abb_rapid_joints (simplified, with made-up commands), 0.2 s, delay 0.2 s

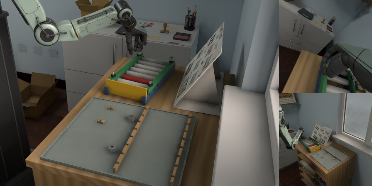R joints -52 17 91 21 -77 -34, 363 514 87, 1 1 -100, 4 100 1, 26, tips 22 35 149, 31 79 150, 8 82 150, -13 48 79. Torso joints 758. Base. Camera 1152 -719 668, -45 74 -49, 84 54 4
MoveAbsJ [-52.5,16.9,91.5,20.9,-77.2,-34.3], v10, fine, tool0;
g_MoveTo 26.1;
Set_thumb [22.4,35.4,148.5];
Set_index [30.5,79.2,149.8];
Set_middle [8.1,82.2,150.4];
Set_ring [-13.3,48.2,79.3];
Set_torso [757.7];
Set_base [0.0,0.0,0.0];

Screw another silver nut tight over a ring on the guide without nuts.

MoveAbsJ [-48.4,21.6,84.2,23.1,-76.6,-38.8], v150, fine, tool0;
g_MoveTo 25.2;
Set_thumb [20.0,33.6,148.8];
Set_index [30.4,79.5,149.5];
Set_middle [7.7,75.3,148.2];
Set_ring [-13.4,47.9,80.0];
